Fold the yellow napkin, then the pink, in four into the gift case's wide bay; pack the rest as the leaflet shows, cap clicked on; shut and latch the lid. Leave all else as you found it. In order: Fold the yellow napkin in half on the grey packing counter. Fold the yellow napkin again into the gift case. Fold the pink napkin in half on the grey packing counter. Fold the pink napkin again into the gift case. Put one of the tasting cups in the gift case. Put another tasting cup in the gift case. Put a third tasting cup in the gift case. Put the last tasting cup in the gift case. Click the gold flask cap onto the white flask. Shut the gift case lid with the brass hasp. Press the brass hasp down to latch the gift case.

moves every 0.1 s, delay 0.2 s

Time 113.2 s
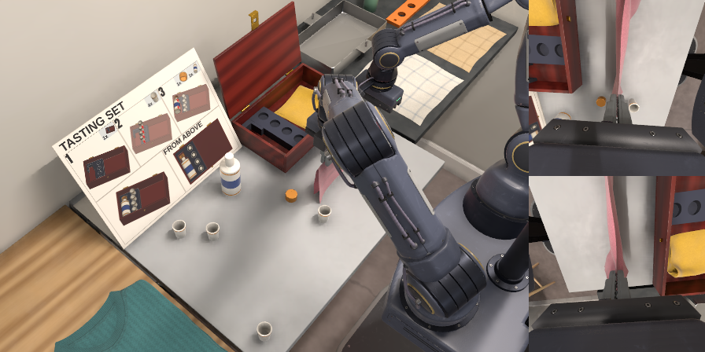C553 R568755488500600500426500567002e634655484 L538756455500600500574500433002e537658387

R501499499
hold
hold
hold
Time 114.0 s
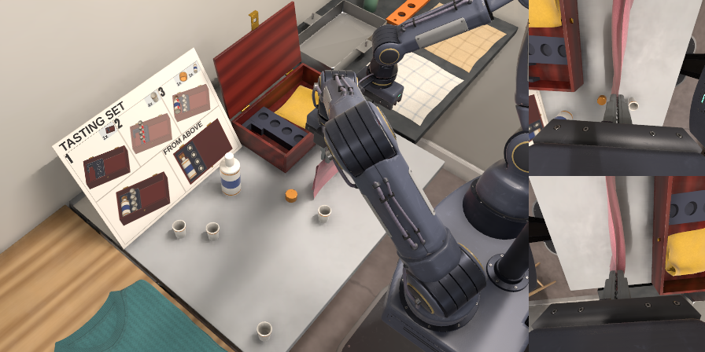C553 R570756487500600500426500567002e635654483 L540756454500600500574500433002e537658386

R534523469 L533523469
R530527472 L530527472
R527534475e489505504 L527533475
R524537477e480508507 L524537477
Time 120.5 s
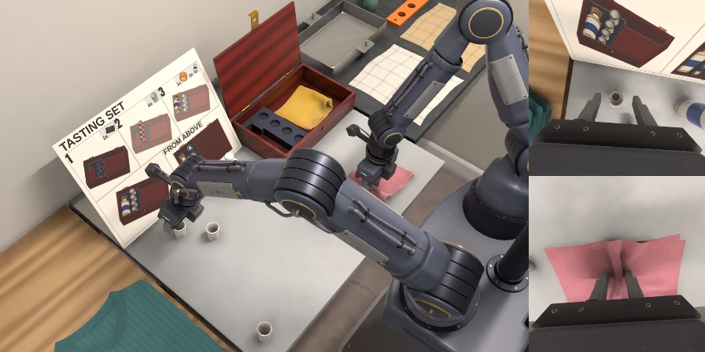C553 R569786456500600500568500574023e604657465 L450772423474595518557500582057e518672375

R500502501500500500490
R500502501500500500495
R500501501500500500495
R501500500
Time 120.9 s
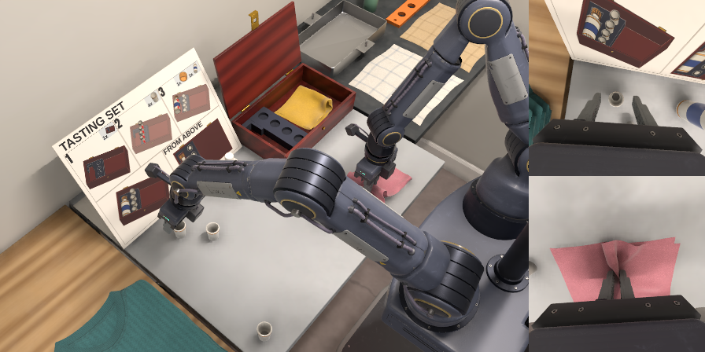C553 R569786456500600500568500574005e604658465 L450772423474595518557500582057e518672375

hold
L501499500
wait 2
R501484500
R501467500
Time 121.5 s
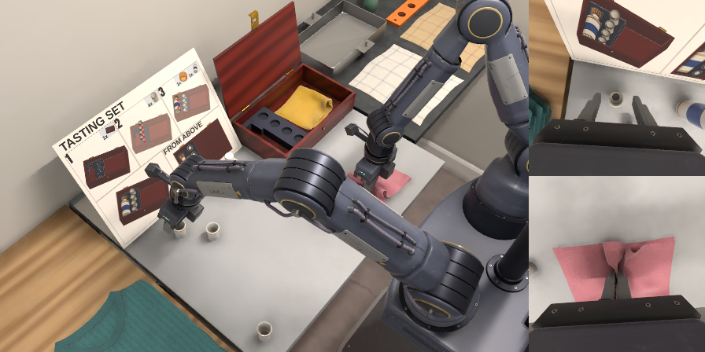C553 R569786456500600500568500574003e604658465 L450772423474595518557500582057e518672375

R501454501
R499449502
R495447505
R491449507
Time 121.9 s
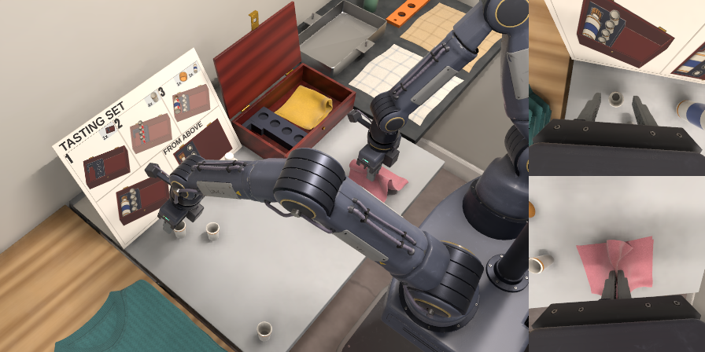C553 R568771457500600500568500574003e614652465 L450772423474595518557500582057e518672375

R483452513
R477457518500499500500
R470465523
R465472527500498500500
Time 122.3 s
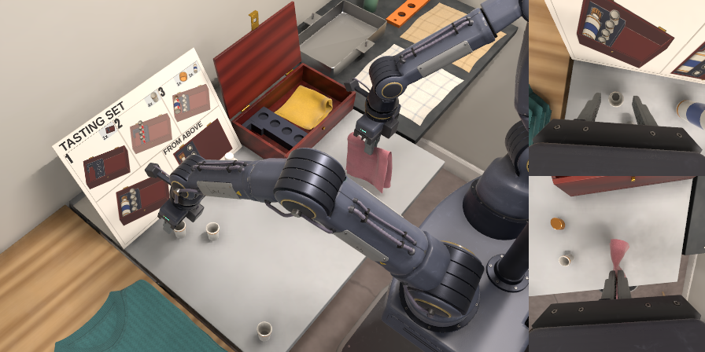C553 R563750461500600500567500574003e627647465 L450772423474595518557500582057e518672375

R463481531500497500500
R462487535 L501499500
R463494537
R463497538501500501500
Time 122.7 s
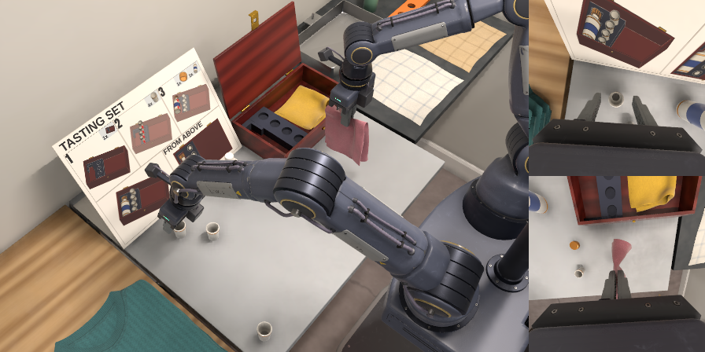C553 R548739473500600499565500576003e622650468 L449772423474595518557501582057e518672376

R464499539
R464500540
R465500539
R466500537
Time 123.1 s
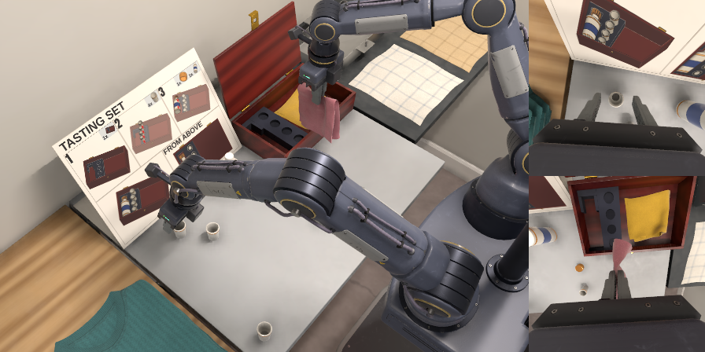C553 R531738490500600500565500576003e608658473 L450772423474595518557501582057e518671375

R471500532
R478500524
R488500513
hold
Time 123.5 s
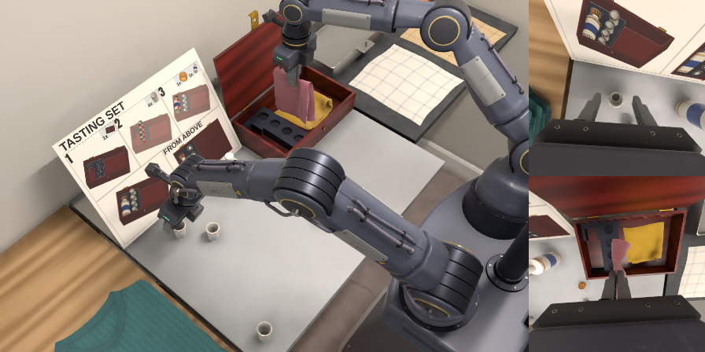C553 R518738504500600500565500576003e593673477 L449772423474595518557501582057e518671375

hold
hold
R501499500
hold
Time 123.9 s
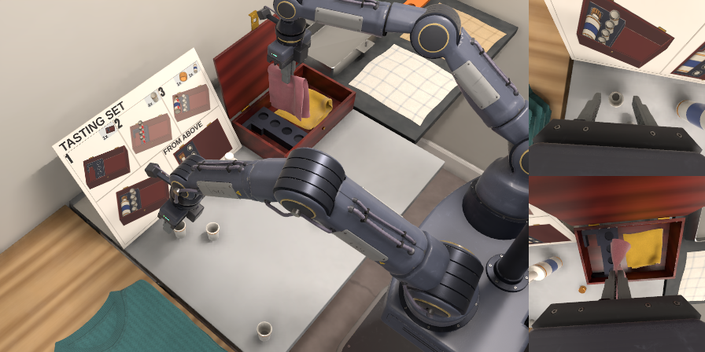C553 R516738506500600500565500576003e589678478 L450772423474595518557501582057e518671375

hold
hold
hold
R505513503 L501506500
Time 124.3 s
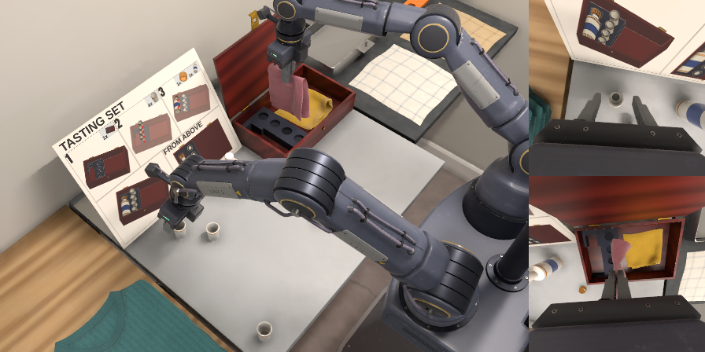C553 R515738506500600500565500576003e589678478 L449772423474595518557500582057e518671375

R508528507 L501512499
R512537512 L501515499501499500500
R515538516 L502513499501499500469
R520531522e510506519 L502508500
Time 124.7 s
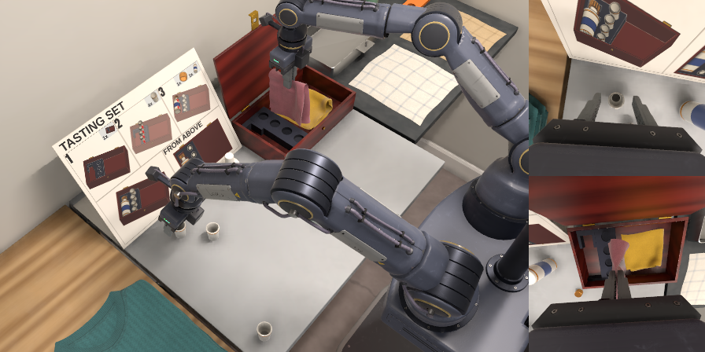C553 R517746508500600500565500576003e590678479 L449776423474595518557500582057e517673376

R525526528 L501503500
R527524530 L501500500
R527526529
R524529526
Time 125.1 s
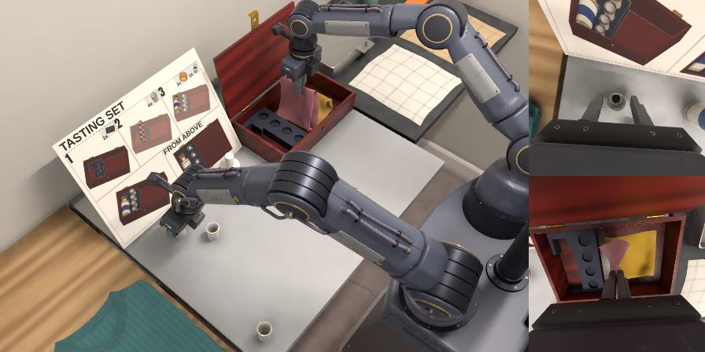C553 R526760519500600500565500576003e595680486 L450779423474595518557500582042e516675376

R521531523
R518532519
R514527514500500500533
R509515509
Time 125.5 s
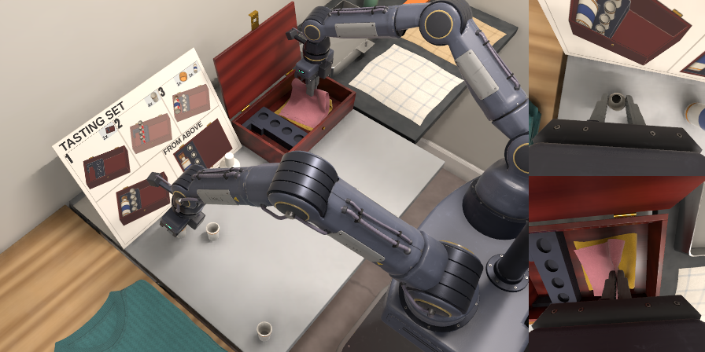C553 R535773530500600500565500576003e599683493 L450779423474595518557500582031e516675376

R506504506
R505499505
R505498504
hold
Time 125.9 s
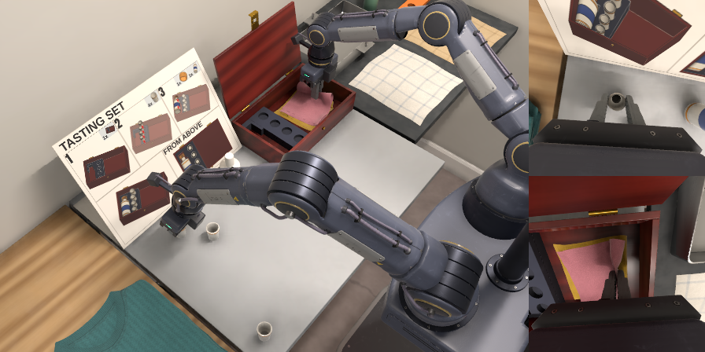C553 R539779533500600500565500576010e600686496 L450779423474595518557500582031e516675376

R502499500
hold
hold
hold
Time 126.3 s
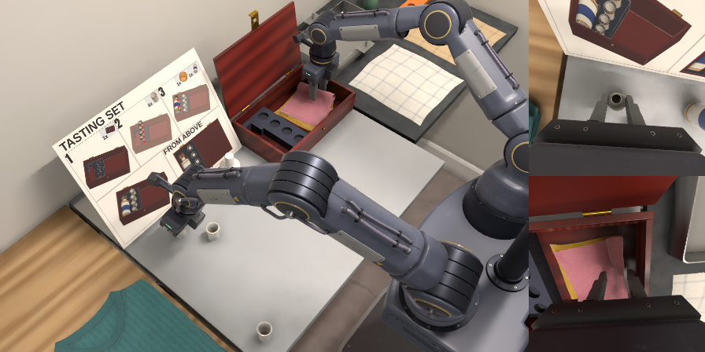C553 R540779534500600500565500576036e600686497 L450779423474595518557500582031e516675376

hold
hold
R501484499 L501483501
R501468500 L503469506500501500500e508489495
R502456500501500501500 L508467522500502500500e508491504
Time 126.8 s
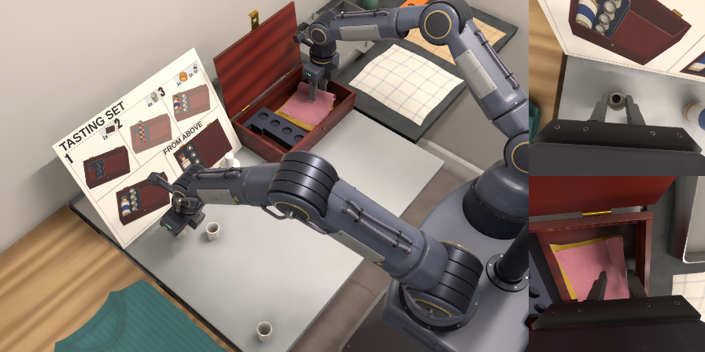C553 R540778534500600500565500576036e601686497 L450779423474595518557500582031e516675376

R503455501502500502503 L511478538500503500500
R504458504505500506500 L513486549500503500500
R506462506509500511505 L515490551500504500500
R508466507511500513500 L516491549500504501500
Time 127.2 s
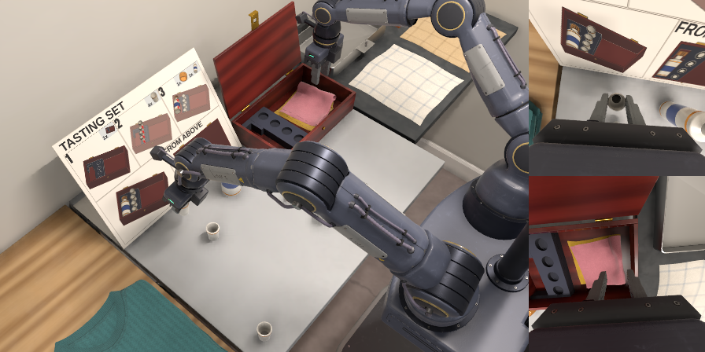C553 R540760535497600503565500576036e604679494 L453767434475595519559500580031e519671378

R508466507512500513500 L517491549500504501500
R508467507511500513500 L518492548500503500500
R508465507511500513504 L521492547501503500500
R509465507511500513500 L524492546501504500500
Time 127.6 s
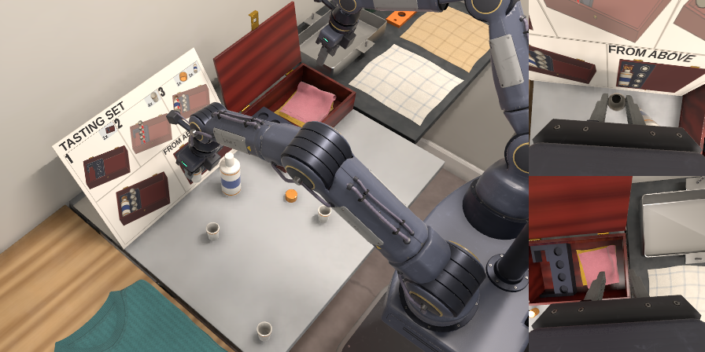C553 R543746538479596519565500576041e617664489 L459764456476595520564500577031e522673390

R508466506511500513500 L527491545500504500500
R507471505509500511500 L529491544500504500500
R505478503507500508500 L530492542500504500500
R503488501504500505500 L532493540501504500500
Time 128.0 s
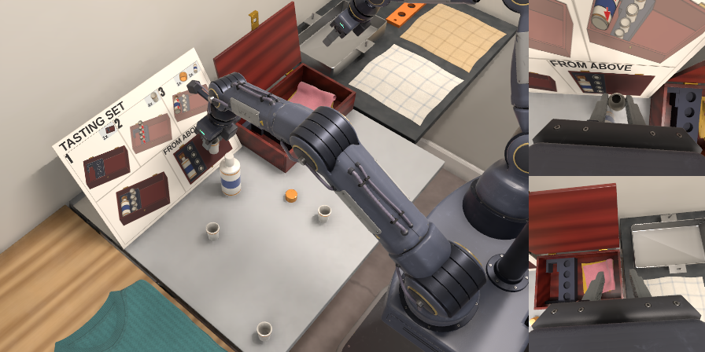C553 R546732541461586533565500576045e630655483 L470760476477595521568500574031e526677402

L534492540501504500500
L534491540500503500500
L534492539500503500500
R500499499 L533494539500504500500
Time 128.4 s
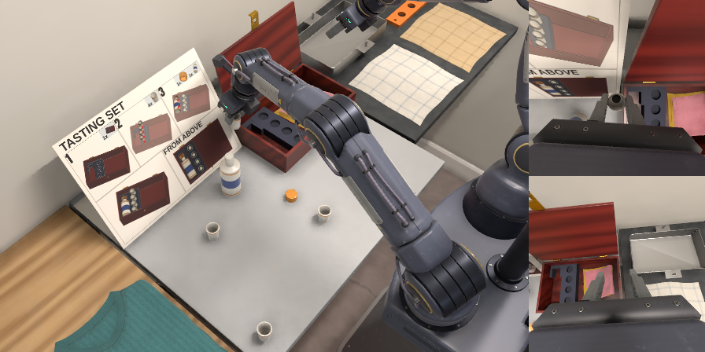C553 R547727542456582537565500576045e635652480 L483757494478595523572500570031e532680413

L532498537501504500500
R500499499 L524512528501503500500
L515525516
L507532507
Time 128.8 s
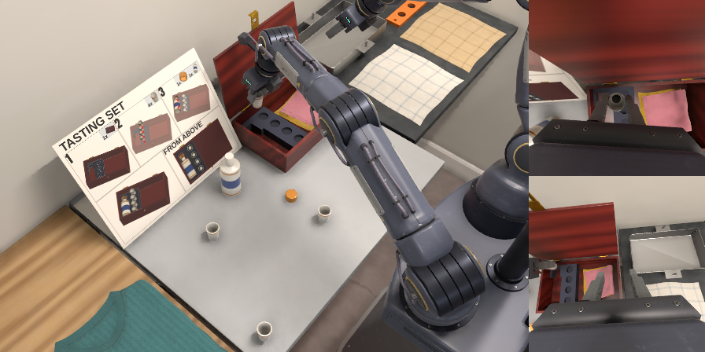C553 R547727542456582537565500576045e635652480 L497756510480595524575500566031e540687424

L502529501
L500518498
L500505498
hold
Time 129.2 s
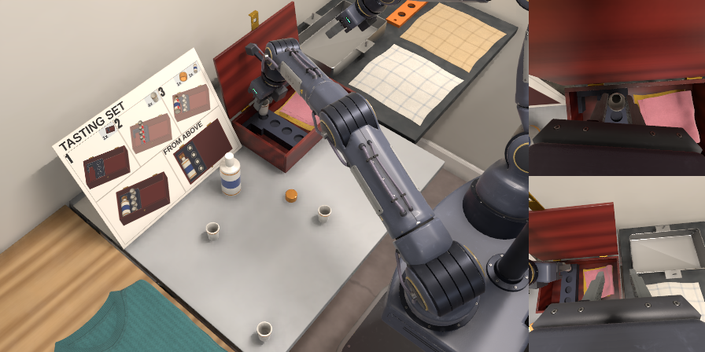C553 R547727542456582537565500576045e635652480 L500769514480595524576499565031e541694428

L500499499
hold
hold
hold
hold
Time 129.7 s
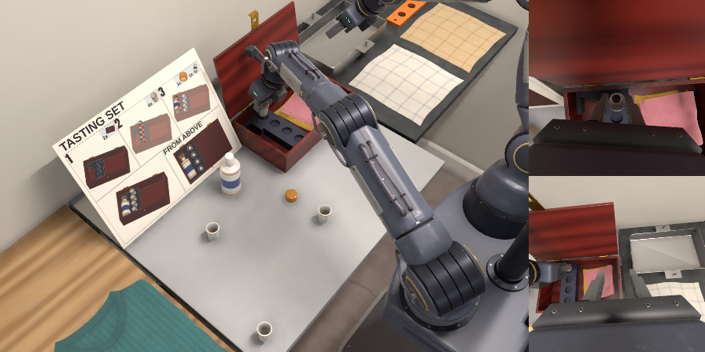C553 R547727542456582537565500576045e635652480 L500769514480595524576499565031e541694429

L500499498
L500499497
hold
R500498498
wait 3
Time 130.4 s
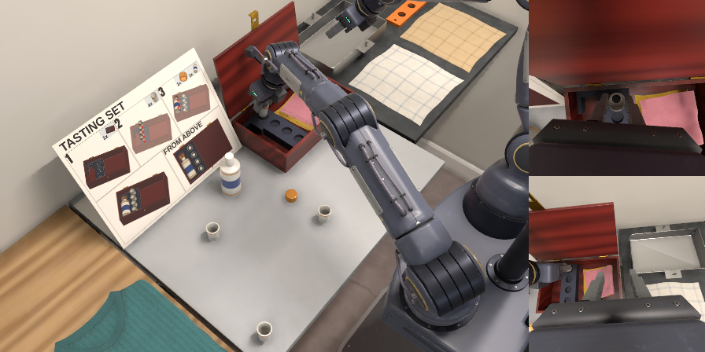C553 R547727542456582537565500576045e635652480 L500769513480595524576499565031e541694428

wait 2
L500502498499500500500
L501505498
L501507498
L501507498
L500504498
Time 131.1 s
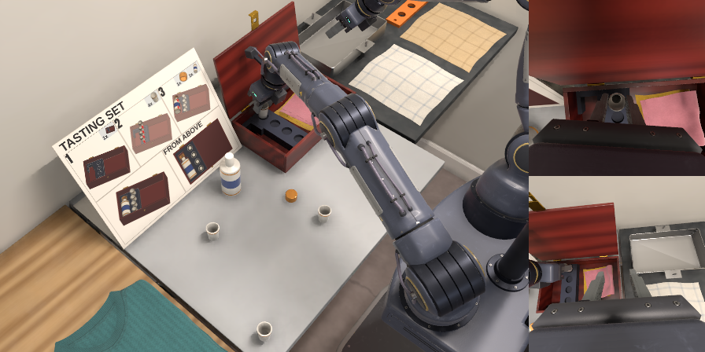C553 R547727542456582537565500576045e635652480 L500770513480595523576500565031e541695429

hold
L500499499
hold
hold
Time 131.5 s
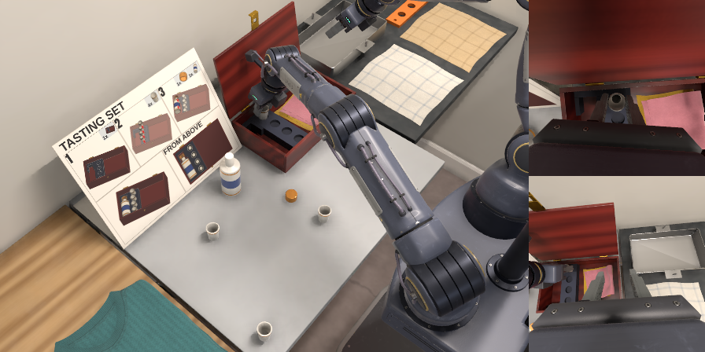C553 R547727542456582537565500576045e635652480 L500773513480595523576500565031e541696429

L501499498500500500513
hold
hold
L500499499
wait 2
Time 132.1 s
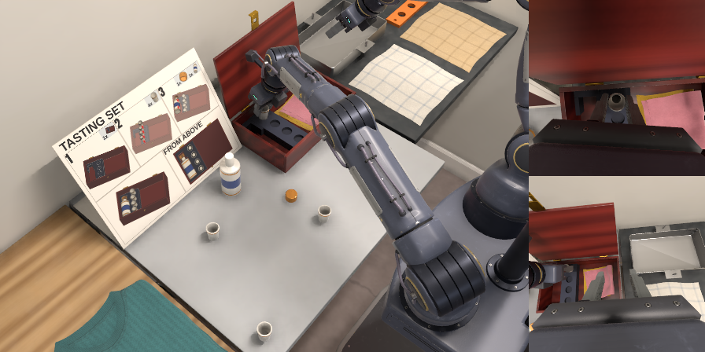C553 R547727542456582537565500576045e635652480 L500773513480595523576500565031e541696429

L500496498
L500483496
L501471491
L502475474500499499500
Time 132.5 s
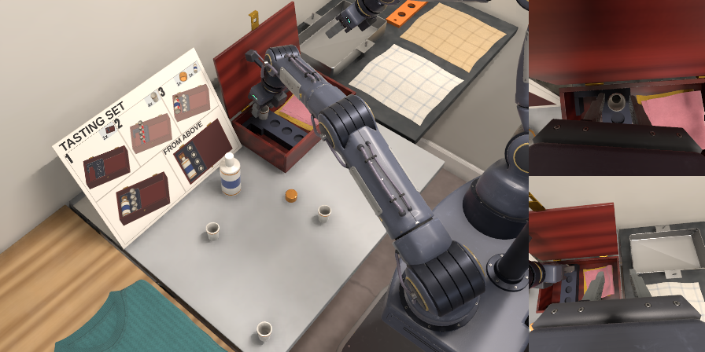C553 R547727542456582537565500576045e635652480 L500772513480595523576500565044e541696429

L502487456499497498503
L502495447498496498500
L502498445497497498504
L503500445497497498500
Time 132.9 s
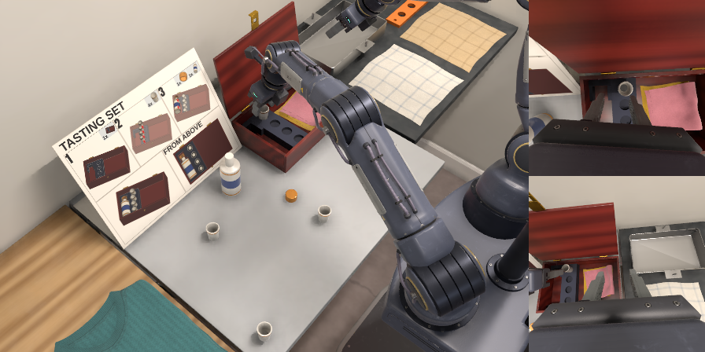C553 R547727542456582537565500576045e635652480 L500763503480595523574499567044e540682421

L503500445498496498500
L502500446498496497500
L500500446498497497503
L497500446497497497500
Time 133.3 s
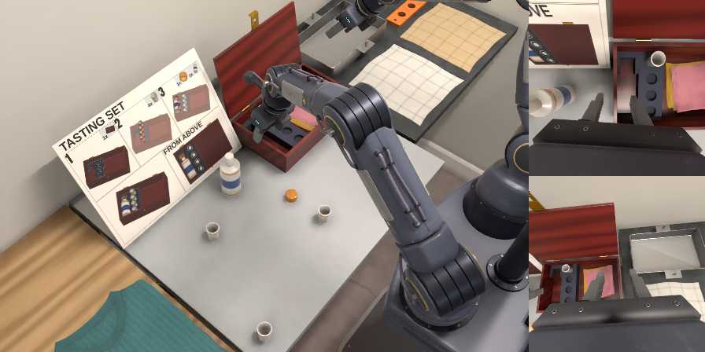C553 R547727542456582537565500576045e635652480 L501763480482597519571500571048e540667406

L492499447497496498500
L486499448497496498500
L480500451498497497503
L473500454498497497500
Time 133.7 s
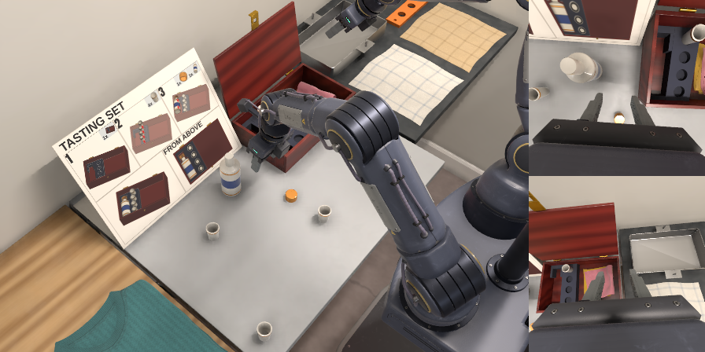C553 R547727542456582537565500576045e635652480 L500763457484598515567499574051e539659393

L468500458498496498500
L464499461498496498500
L463500463498497498500
L463503466498497498500
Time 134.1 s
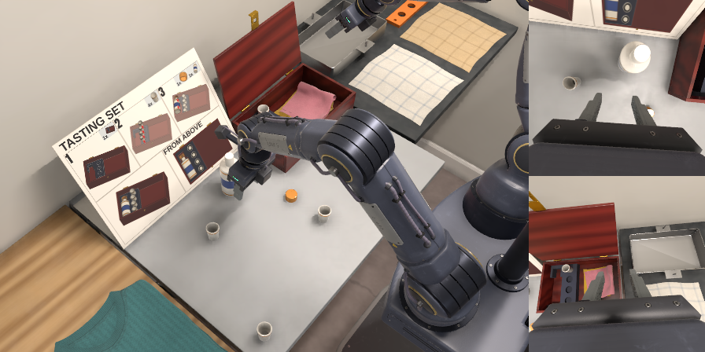C553 R547727542456582537565500576045e635652480 L488763438487599511563499578054e534658381

L465508469498497499503
L477516479498498499500
L491521491
L498517497
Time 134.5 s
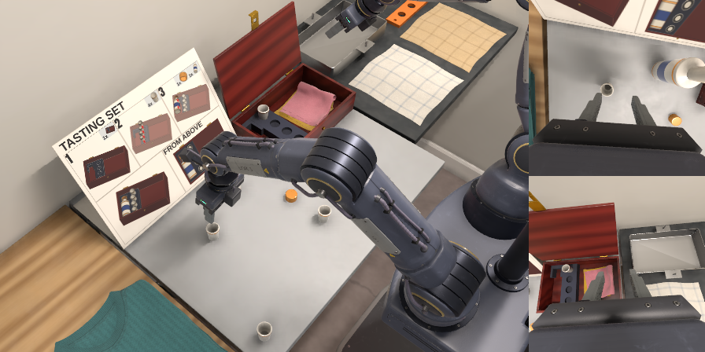C553 R547727542456582537565500576045e635652480 L472765423490599508559499580054e527662376

L500508498
hold
hold
hold
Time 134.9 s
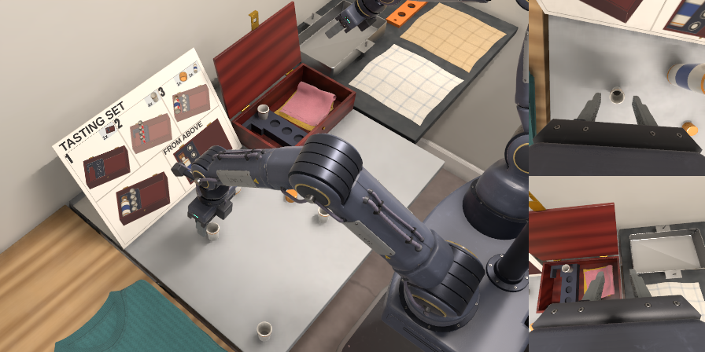C553 R547727542456582537565500576045e635652480 L470772420490599507559500581057e524666377

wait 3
L501499500
L501500501
hold
L501499500
hold
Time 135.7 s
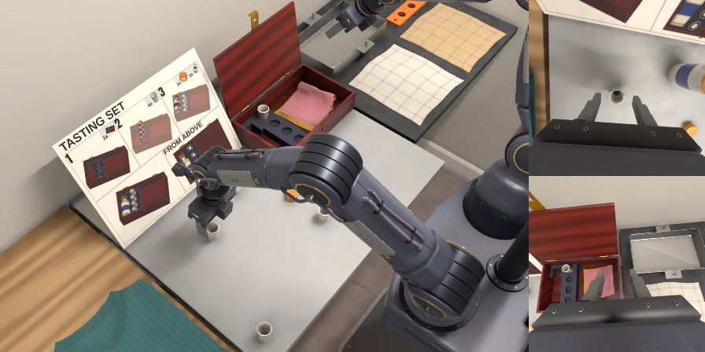C553 R547727542456582537565500576045e635652480 L470772421490599507559500581057e524666377

hold
L501506499
L501513499
L501516498e492509501
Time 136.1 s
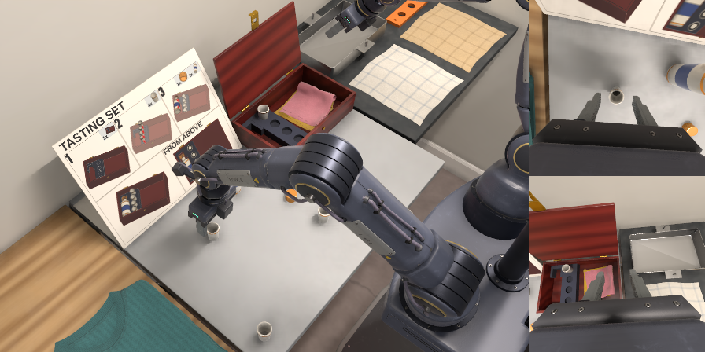C553 R547727542456582537565500576045e635652480 L470772421490599507559500581057e524666377

L501513499500500500469
L501508499
L501503499
hold
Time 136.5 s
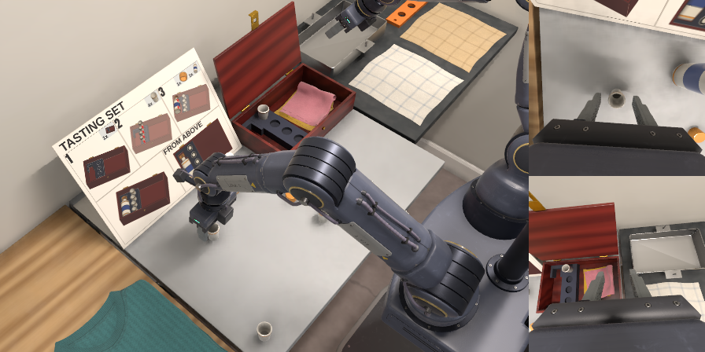C553 R547727542456582537565500576045e635652480 L470778420491599507559500581057e522668378

L501500500
hold
hold
hold
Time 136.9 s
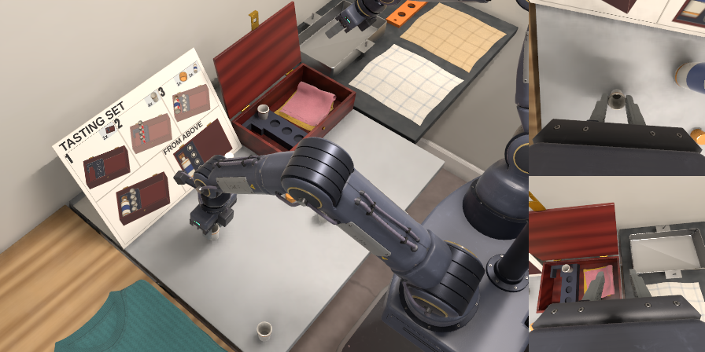C553 R547727542456582537565500576045e635652480 L470779420491599507559500581031e521669378

hold
L502483501
L506469505
L517467517501501501500
L528477529500503500500
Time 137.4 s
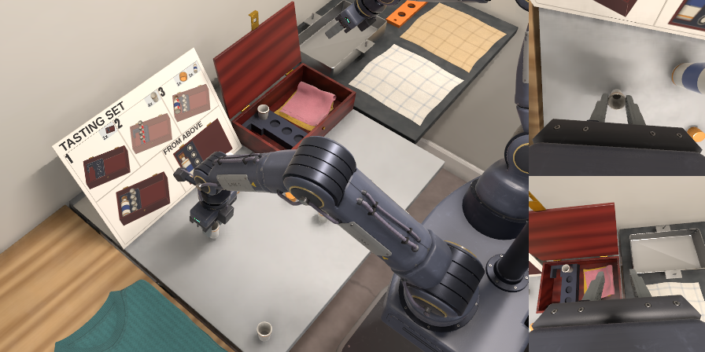C553 R547727542456582537565500576045e635652480 L470775421490599507559500581031e522668378

R501500500 L534485537500504500500
L535490539500503500500
L534491542500503500500
L531491543500504500500
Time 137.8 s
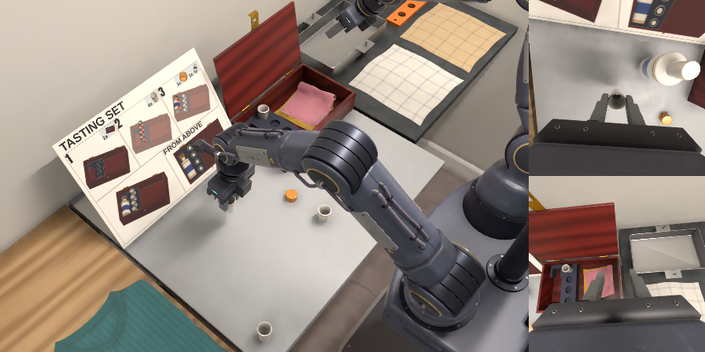C553 R547727542456582537565500576045e635652480 L482766434490599508562500578031e529662380

L528491545500504500500
L524491546500504500500
L521490549501504500500
L517491549501504500500
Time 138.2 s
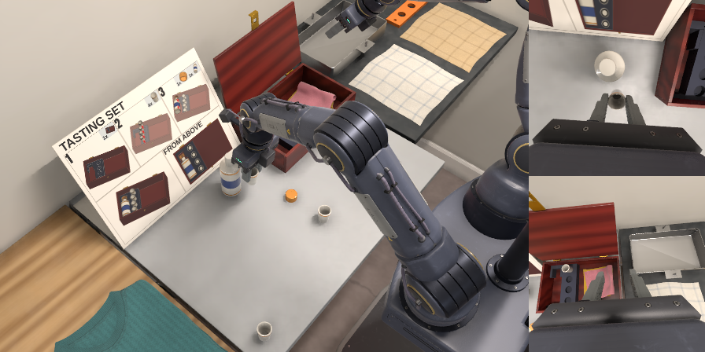C553 R547727542456582537565500576045e635652480 L495762453491599508566500575031e534661390

L515491551501504500500
L513491551500503500500
L512491550500503500500
L512491551501504500500
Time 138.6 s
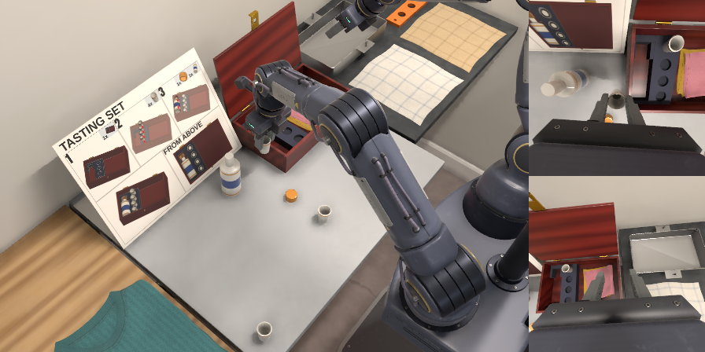C553 R547727542456582537565500576045e635652480 L502759474491599508570500571031e537667403

L511493551501504500500
L511497549501504500500
L509511538
L505524524501502501500
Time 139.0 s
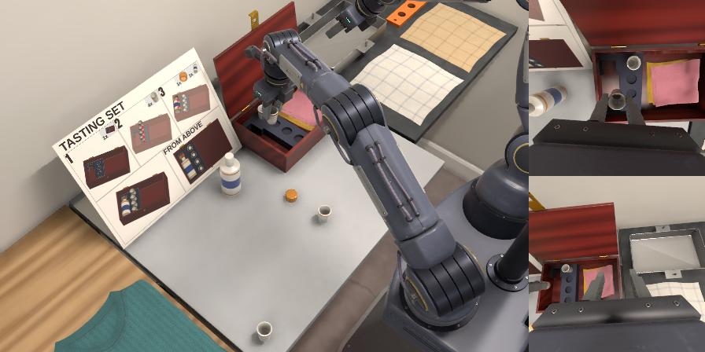C553 R547727542456582537565500576045e635652480 L506756497492599509574500567031e540678418

L502531510
L500530502
L500518498
L500506498
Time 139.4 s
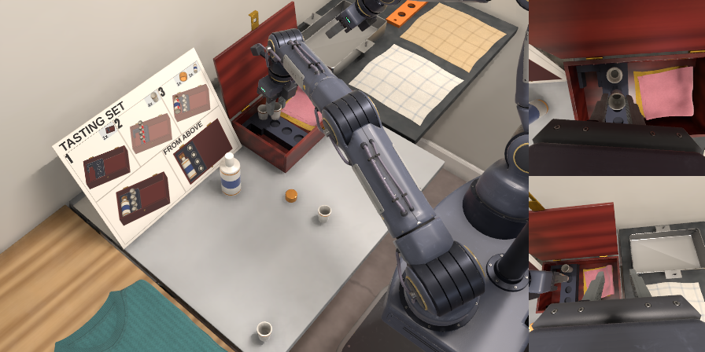C553 R547727542456582537565500576045e635652480 L509766506492599509576500565031e542692428

hold
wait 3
L500498498
hold
hold
